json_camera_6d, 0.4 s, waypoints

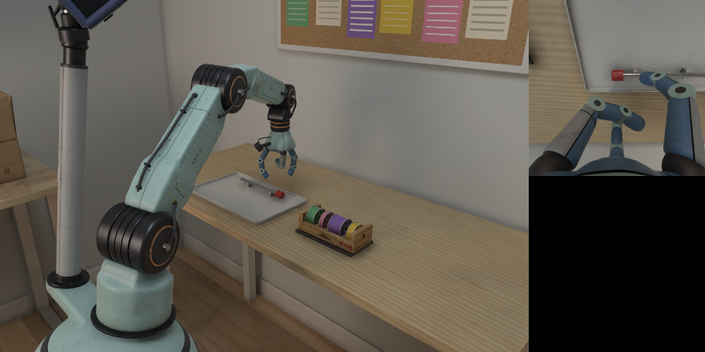R 50 -3 1443, 1 93 38, -22 -37 90, 63, tips 0 28 102, 39 22 147, -39 23 147. Base. Camera 629, -2 -93 -37
{"arm": {"position": [0.050, -0.003, 1.443], "rotation": [-0.974, 0.097, -0.203, -0.224, -0.367, 0.903], "gripper": 0.063, "thumb": [0.000, 0.028, 0.102], "index": [0.039, 0.022, 0.147], "middle": [-0.039, 0.023, 0.147]}, "base": [0.000, 0.000, 0.000]}

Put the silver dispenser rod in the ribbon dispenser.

{"arm": {"position": [0.050, 0.016, 1.450], "rotation": [-0.974, 0.103, -0.200, -0.224, -0.361, 0.905], "gripper": 0.037, "thumb": [0.000, -0.026, 0.146], "index": [0.024, 0.014, 0.146], "middle": [-0.024, 0.014, 0.146]}, "base": [0.000, 0.000, 0.000]}
